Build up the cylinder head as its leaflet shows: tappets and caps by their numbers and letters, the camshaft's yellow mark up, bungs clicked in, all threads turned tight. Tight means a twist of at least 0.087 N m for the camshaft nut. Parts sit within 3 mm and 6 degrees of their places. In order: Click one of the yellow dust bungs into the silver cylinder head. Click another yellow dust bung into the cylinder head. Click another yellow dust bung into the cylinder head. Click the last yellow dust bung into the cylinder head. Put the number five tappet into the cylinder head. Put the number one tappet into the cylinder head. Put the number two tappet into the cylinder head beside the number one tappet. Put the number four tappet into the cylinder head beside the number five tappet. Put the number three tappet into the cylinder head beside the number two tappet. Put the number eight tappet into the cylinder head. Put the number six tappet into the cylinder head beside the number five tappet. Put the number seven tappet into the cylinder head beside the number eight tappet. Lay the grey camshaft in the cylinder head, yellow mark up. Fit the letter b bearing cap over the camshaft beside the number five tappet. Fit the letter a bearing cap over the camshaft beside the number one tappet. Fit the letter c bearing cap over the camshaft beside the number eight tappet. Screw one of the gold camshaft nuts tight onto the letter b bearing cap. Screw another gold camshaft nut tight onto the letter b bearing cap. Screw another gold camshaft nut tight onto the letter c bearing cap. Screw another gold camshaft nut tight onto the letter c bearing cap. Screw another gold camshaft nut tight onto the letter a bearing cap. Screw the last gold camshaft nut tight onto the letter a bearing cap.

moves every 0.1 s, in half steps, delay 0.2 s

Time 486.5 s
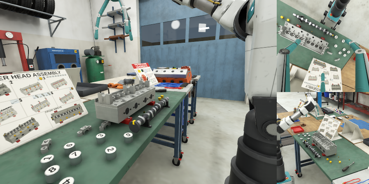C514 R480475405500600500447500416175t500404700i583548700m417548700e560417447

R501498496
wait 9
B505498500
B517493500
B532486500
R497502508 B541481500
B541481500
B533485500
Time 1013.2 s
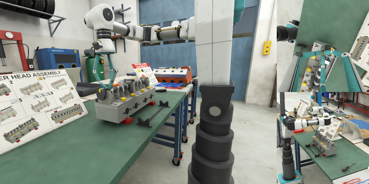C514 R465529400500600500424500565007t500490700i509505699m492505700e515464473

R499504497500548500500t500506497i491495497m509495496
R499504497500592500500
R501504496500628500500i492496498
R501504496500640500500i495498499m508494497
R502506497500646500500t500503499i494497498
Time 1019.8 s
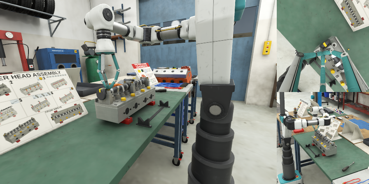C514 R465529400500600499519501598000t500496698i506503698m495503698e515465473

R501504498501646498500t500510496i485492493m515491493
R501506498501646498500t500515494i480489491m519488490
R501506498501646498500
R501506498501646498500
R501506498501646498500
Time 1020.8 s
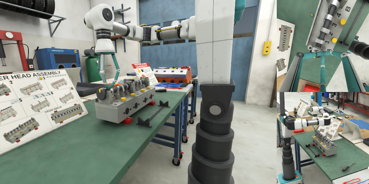C514 R465529400500600500572500431000t500495698i505503698m495502698e515464473

R504504498500638500500
R504504498501598498500
R504504498501552498500
hold
hold
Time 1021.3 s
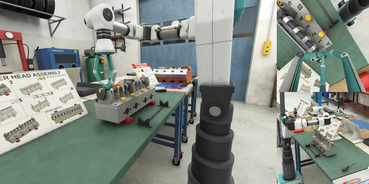C514 R465529400500600500481500402000t500495698i505503698m495502698e515463473

hold
R504492498t500514494i482489491
R504482498501492498500t500509496i487492494m514492493
R504480498500450500500t500501500i496497499m505498499
R504484498500404500500t500495502i503500501m498501501
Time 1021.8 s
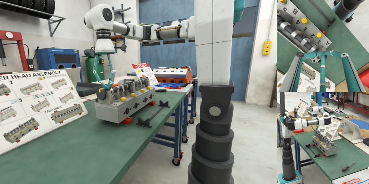C514 R465529400500600500474500403000t500496697i505504698m495503698e515462473

R501494498500368500500i504501502m496502502
R499498497500356500500t500497501
R499498497500352500500
R502498497500350500500
R501498498502350501500
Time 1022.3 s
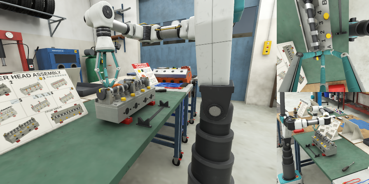C514 R465527400500600500549500413005t500491699i508504699m492505700e515462473

R499500497502350501500
R501498496502350501500
R501498496500350500500
R501498496500350500500
R501498498500350500500
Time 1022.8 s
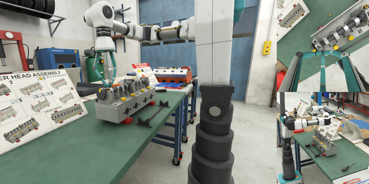C514 R465527400500600500600500505005t500491699i508504700m492505700e515463473

R501498498500350500500
R501498498500350500500
R501500498500352500500
R501500496500352500500
R502500497500350500500
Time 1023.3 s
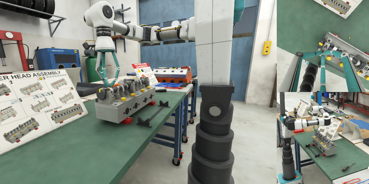C514 R465527400500600500540500592005t500491699i508504700m492505700e515464473

R501498496500350500500
R501498498500350500500
R499498497500350500500
R499498497500350500500
R499500497500350500500
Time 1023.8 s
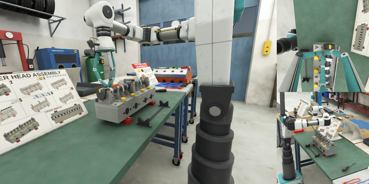C514 R465527400500600500436500577005t500491699i508504700m492505700e515465473

R501504498500350500500
R501510498500358500500
R501514498500400500500
R501516496500448500500
hold
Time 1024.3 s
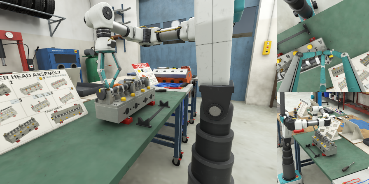C514 R465528401500600500402500480005t500491699i508504700m492505700e515466473

Rm499501500
hold
R501504498500500500500
hold
Rm498502502
R502504497t500502500m500501502
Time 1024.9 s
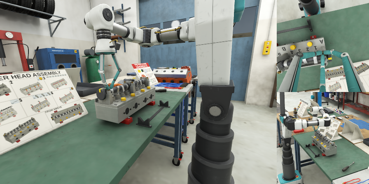C514 R465529400500600500406500466005t500491699i508505700m493503698e515467473

R502508497t500505500m502499501
R502512497m503499501
Rt500499500m503499501
R501512496501508498500
R501512496501538498500m503498501e502500501
R502512497501572498500m503499501
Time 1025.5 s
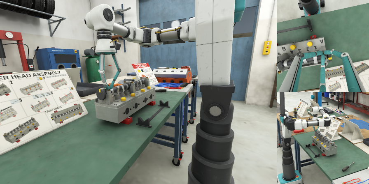C514 R465529401499600500406499466004t500492700i509505700m494503699e515467473

R503512495498598499500m503499501
R505512496498608499500t500508497i490495496m506496497
R503512495498610499500i489495496m506495497
R503512495499612497500
R503512495499612497500t500504499m507495498
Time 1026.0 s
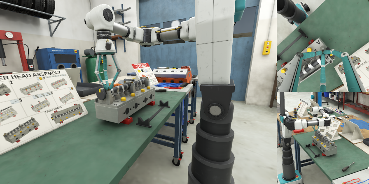C514 R465529401499600500402499522002t500492699i508503699m496503698e515467473

R502512497501612498500t500505499i491495497m509495497
R502512497500612500500t500506498i490494496m511494496
R502512497500612500500t500507498i488494496m512493496
R502512497500612500500t500508497i487493495m514492495
R502512497499612497500t500509496i486492494m515492494
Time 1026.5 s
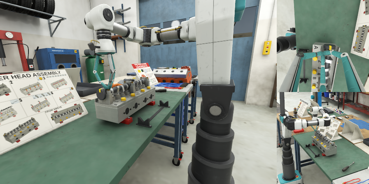C514 R465529400499600500449500586000t500495698i506503698m495503698e515467473

R502512497499612497500t500510496i485491493m516491493
R502512497501612498500t500511496i484490493m518490493
R502510497500612500500t500512495i482490492m519490492
R502510497500612500500t500514495i481489491m520489491
R502510497500612500500t500515494i480488490m522488490
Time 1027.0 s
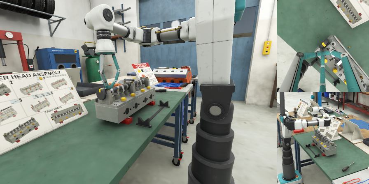C514 R465529400500600500527500596000t500495698i505503698m495502698e515467473

R502510497501606498500i479487489m523488489
R502510497501576498500t500517493i477487489m524487489
R502510497501542498500i476486488m526486488
Rt500519492i475485487m527485487
Rt500520491i474485486m528485486
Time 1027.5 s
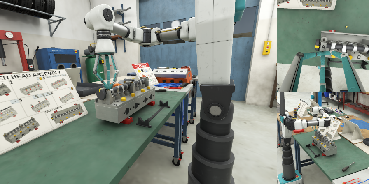C514 R465530400500600500583500556000t500495698i505503698m495502698e515467473

Rt500521491i472484485m529484485
R502510497500506500500t500522490i471483484m530483484
R502510497500530500500t500523489i470483483m532483483
R502510497500558500500t500524489i469482482m533482482
R502510497500580500500t500525488i468481481m534481481
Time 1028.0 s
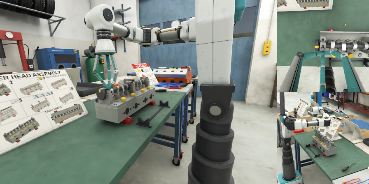C514 R465530400499600500586500551000t500495698i505503698m495502698e515467473

R501510498501588498500t500526488i466480480m535481480
R501510498501590498500t500527487i465480479m536480479
R501510498501590498500t500528486i464479478m537479478
R501510498500590500500t500529486i463478477m539479477
R501510498500590500500t500530485i462478476m540478476
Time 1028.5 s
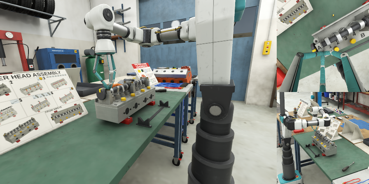C514 R465530400500600500600500497000t500495698i505503698m495502698e515467473

R501510498500590500500i461477475m541478475
R501510498501586498500
R501510498501562498500
hold
hold
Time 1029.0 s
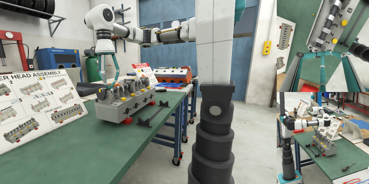C514 R465530400500600500579500438000t500495698i505503698m495502698e515468473

R503510499500504500500
hold
hold
hold
R501510498501532498500
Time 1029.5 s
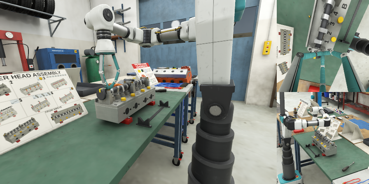C514 R465530400500600500573500432000t500495698i505503698m495502698e515468473

R501510498501560498500
R501510498501582498500
R501510498501588498500
R503510499500590500500
R503510499500592500500
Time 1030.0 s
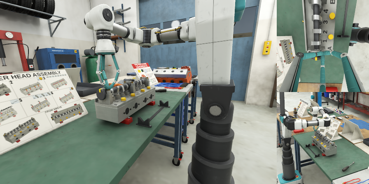C514 R465530400500600500548500412000t500495698i505503698m495502698e515468473

R503510499500592500500
R503510499501586498500
R504510498501562498500
hold
R504510498
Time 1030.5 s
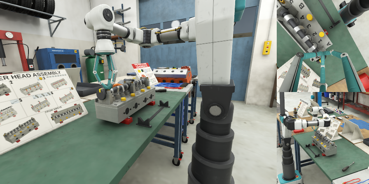C514 R465530400500600500486500401000t500495698i505503698m495502698e515469473

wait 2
R504508498t500527486i464480478m536479478
R504502498501500498500t500512494i481489490m519489490
R504494498t500495500i501501499m499501499
R504482498t500488502i509505502m491506502
R504474498t500487503i511506502m490507502
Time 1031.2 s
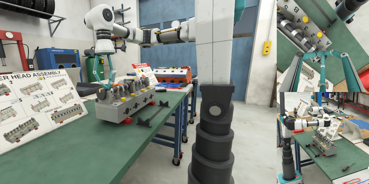C514 R465530400500600500478500402000t500495697i505503698m495502698e515469473

R501472498t500492502
Ri503502500m497502500
R499492497t500501500
Ri499500500m501499500
hold
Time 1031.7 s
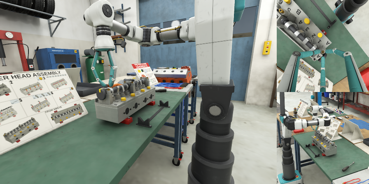C514 R465526401500600500478500402022t500483700i515509699m485509699e515466473

hold
R501476498t500497500i502501500m497501500
R498458506500498500500t500495500i504502500m496503500
R490466544500484500500
R479494587500464500500
R473526621500440500500m499500500
R471544632500422500500
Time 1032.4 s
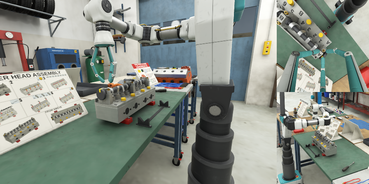C514 R465521402500600500480500402028t500479700i518510700m482511699e515464473

R472552627500412500500
R474554617500408500500
R475562608502406501500
R478570600502406501500
R479586591502406501500
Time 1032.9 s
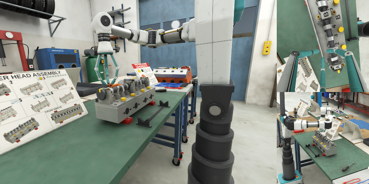C514 R459529429501600499534499406030t500479700i518511700m482511699e527469484

R481600581501406503500
R486618562501414503500
R490624544501426503500
R496608524502450501500
R499580509502470501500
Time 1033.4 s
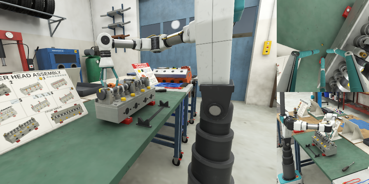C514 R454549449501600499586499449030t500479700i519511700m482511699e534477489

R500542500
R501518496
hold
hold
hold
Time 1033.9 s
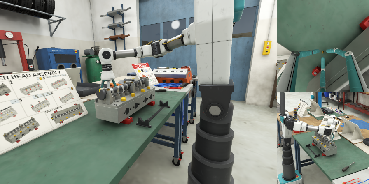C514 R454565452500600500595500470030t500479700i519511700m482511699e535484488

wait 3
R501510498
R500522500
R500532500
R499530497
R499522497
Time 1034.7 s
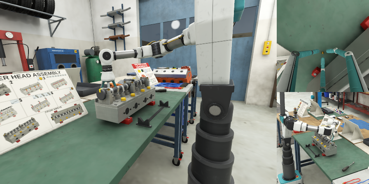C514 R454567452500600500595500470030t500479700i519511700m482511699e535485488

R501514498
R501506503
R498502506
R496498509
R495498511
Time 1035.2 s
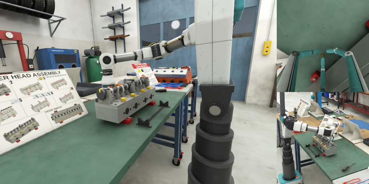C514 R454572452500600500595500470030t500479700i519511700m482511699e535487487

R497496512
R497496512
R497496512
R498498511
R498492506
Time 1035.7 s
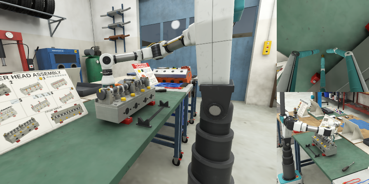C514 R453572455500600500595500470030t500479700i519511700m481511699e535487487

R499486502e499488502
R502478494
R504474486
R506474476
R509476468
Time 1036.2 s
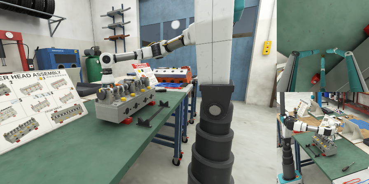C514 R452570457500600500595500470030t500479700i519511700m481511699e535485488

R507484471
hold
hold
hold
hold
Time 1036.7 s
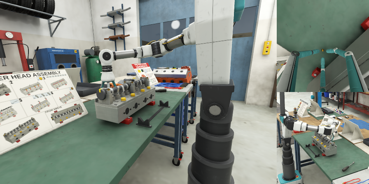C514 R453566452500600500595500470030t500479700i519511700m481511699e535484488

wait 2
R498516511
R497530519
R497540519
R498534511
R499522502
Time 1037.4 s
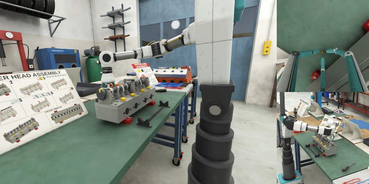C514 R453570454500600500595500470030t500479700i519511700m481511699e535485488

R500510500
R501504503
R499500504
R498496506
R497494508
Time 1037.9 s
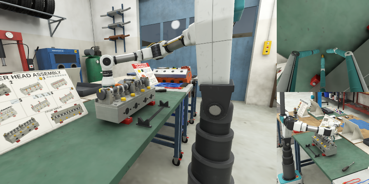C514 R453574456500600500595500470030t500479700i518511700m481511699e535487487

R497492508
R499492509
R499492509
R499494509
R498494506
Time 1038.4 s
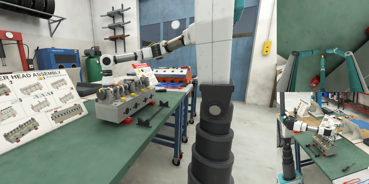C514 R452573458500600500595500470030t500479700i518511699m481511699e535487487

R498494506
R498494506
R498492506
R499490502
R499484497
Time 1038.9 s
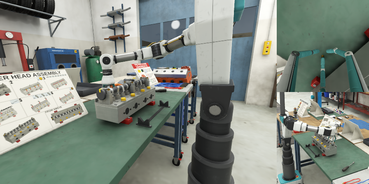C514 R452572460500600500595500470030t500479700i518511699m481511699e535486488

R501478491
R504472486
R505474477
R506478476
R504486479
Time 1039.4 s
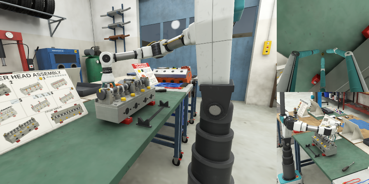C514 R452569459500600500595500470030t500479700i518511699m481511699e535485488

hold
hold
hold
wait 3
R501496498500494500500t500505500i496498500m504498500
R501496498500490500500t500509498i489494497m511494497
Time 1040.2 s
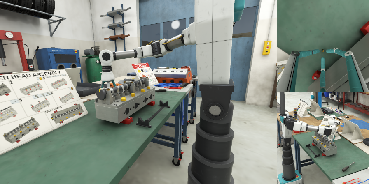C514 R452567456500600500595500470030t500479700i518511699m481511699e535484488

R500496500500486500500t500502500i499499500m501499500
R500498500500486500500t500504499i495497499m505497499
R500498500t500498501i503502502m497502502
hold
hold
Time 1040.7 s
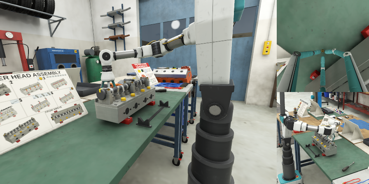C514 R452567457500600500597500478015t500485699i512507699m488507698e535484488

hold
hold
hold
R501496498
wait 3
R499498497
hold
hold
R499514497502502501500
R499528497
R499538497
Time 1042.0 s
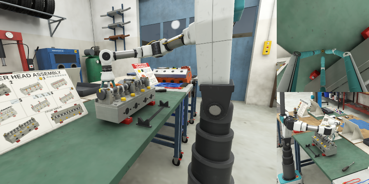C514 R452566457500600500598500479020t500484699i514508700m486508700e535484488

R501536498
R501524498
hold
hold
hold
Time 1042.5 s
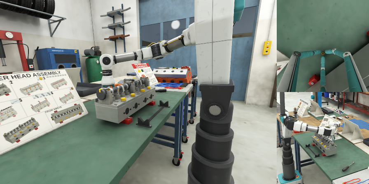C514 R452573457500600500597500478020t500484699i514508700m486508700e535487487

hold
Rt500505500i495497500m505497500
R501500498
Rt500505500i495497500m505497500
Rt500505500i495497500m505497500
Rt500505500i495497500m505497500
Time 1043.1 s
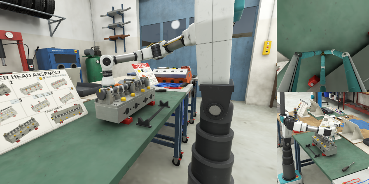C514 R452574457500600500597500478010t500488699i510506700m490506700e535487487

Rt500501500i498499499m502499499
Rt500504497i493496496m507496496
Rt500509496i488493494m512493494
Rt500510496i487492494m513492494
Ri488493495m512493495
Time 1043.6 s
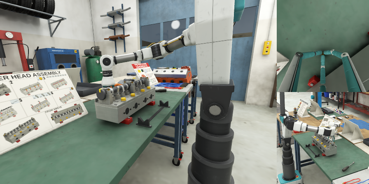C514 R452574457500600500597500478006t500490699i508505699m492505699e535487487

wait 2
R501476496
R501450496500498500500
R500412488500482500500
R502388475501462498500
R501380458501440498500
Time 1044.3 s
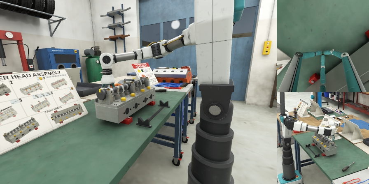C514 R452570457500600500598500478005t500491699i508505699m492505699e535486488

R501388441500424500500
R503404430500414500500
R503418426500410500500
R505430422501410498500
R503436418501410498500
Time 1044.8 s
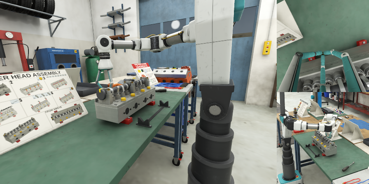C514 R452547447499600500596501527005t500491699i508505699m492505699e532475488

R504442417500410500500
R504444414498410499500
R506446411498410499500
R504444407500412500500
R505442398500414500500
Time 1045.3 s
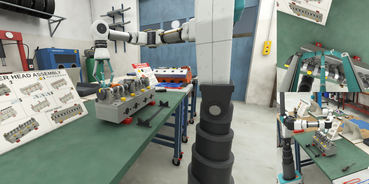C514 R453534430499600500558500581005t500491699i508505699m492505699e525468483

R505440398500422500500
R505448412500440500500
R505462434500460500500
R504478462500478500500
hold
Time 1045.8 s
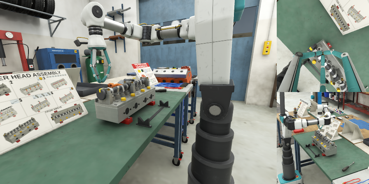C514 R454522410499600500505500600005t500491699i508505699m492505699e516462474

hold
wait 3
R499498497
hold
hold
hold
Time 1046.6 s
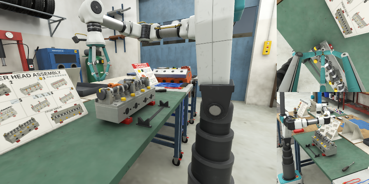C514 R454521407500600500499500600005t500491699i508505699m492505699e514461471

R501514496
R501528496
R501536496
R499530497
R499518497
hold
